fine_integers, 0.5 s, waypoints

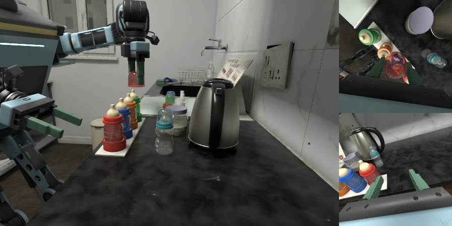R 504 -207 107, 92 18 -35, 19 -98 0, 72. L 560 58 190, 1 0 -100, 75 -66 1, 56. Base. Camera 856 -582 276, -25 93 -27, 96 27 3
50439,-20731,10696,-24880,-2379,-17185,7196,56039,5821,19014,28587,12882,129,5564,0,0,0

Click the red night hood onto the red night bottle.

50417,-20739,10600,-24776,-2444,-17264,7196,55655,-6006,20449,28514,12836,232,4506,90,-16,3
